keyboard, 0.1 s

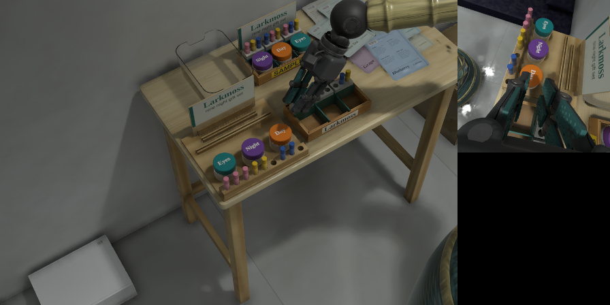R 88 1192 991, -49 82 -30, -51 1 86, 23. Camera 1324, -5 81 58, 100 6 0

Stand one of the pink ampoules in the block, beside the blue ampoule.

> a15 s16
